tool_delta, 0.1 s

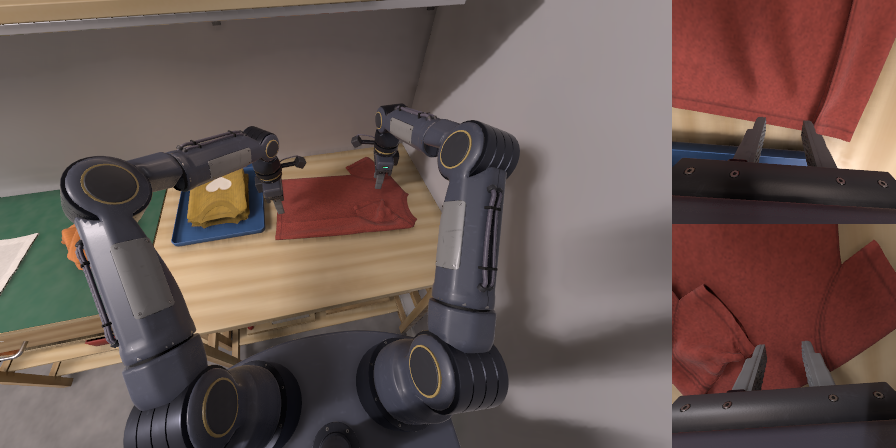R 140 601 607, -3 100 0, 3 0 100, 40. L -173 600 502, 3 100 1, 20 0 -98, 40. Base. Head -9 54. Camera 1451, 0 82 58, 100 0 0

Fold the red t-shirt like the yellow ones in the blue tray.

R503510488499504512500 L502490487501503487500 B500500500 E499499
